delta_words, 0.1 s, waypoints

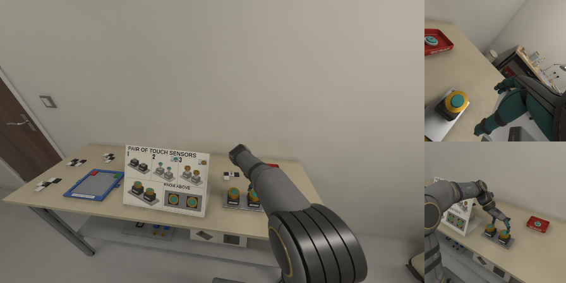R 202 497 384, 0 100 1, 99 1 -15, 76, tips 12 -5 104, 18 84 105, 4 84 106. Base. Camera 661, 0 55 84, 100 0 0

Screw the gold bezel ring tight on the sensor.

R up 2 near 3 ccw 1 open 1t499500500i500500500m500500500 B500500500
